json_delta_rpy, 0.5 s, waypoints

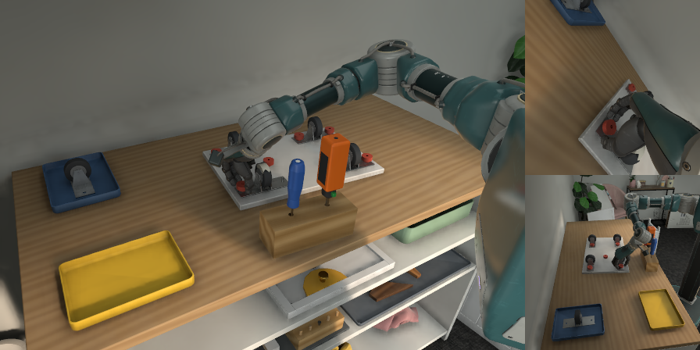R 554 -259 41, -11 -18 -98, 87 -49 -1, 34, tips 16 22 124, 24 71 126, 6 72 125, -10 41 65, -21 39 60. Base. Camera 232 443 557, 30 -79 -54, -93 -37 3

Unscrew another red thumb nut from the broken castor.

{"arm": {"position": {"x": 1.2, "y": -0.3, "z": 0.7}, "rotation": {"roll": -0.9, "pitch": -0.6, "yaw": -44.3}, "grip": 0.24, "thumb": {"thumb_x": -1.0, "thumb_y": 4.5, "thumb_z": 0.0}, "index": {"index_x": 0.0, "index_y": -5.5, "index_z": 0.0}, "middle": {"middle_x": 0.0, "middle_y": -5.9, "middle_z": 0.0}, "ring": {"ring_x": 0.0, "ring_y": 0.0, "ring_z": 0.3}, "little": {"little_x": 0.3, "little_y": 0.1, "little_z": -0.5}}, "base": {"forward": -0.1, "left": 0.0, "turn_left": 0.0}}
